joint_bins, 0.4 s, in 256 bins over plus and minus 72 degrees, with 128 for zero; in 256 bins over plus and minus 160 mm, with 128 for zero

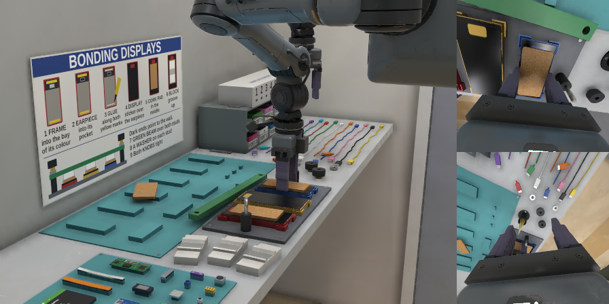R joints 121 66 -122 132 -80 7 27, 352 -320 199, 0 0 -100, -81 -59 1, 74. L joints 88 -12 -117 96 -64 -4 18, 307 -98 27, 0 0 -100, 1 -100 0, 51. Torso joints 591. Base. Camera -133 1186 476, 40 -87 -27, -91 -42 0

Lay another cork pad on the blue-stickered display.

128 128 128 128 128 128 128 199 128 128 128 128 128 128 128 180 128 128 128 128
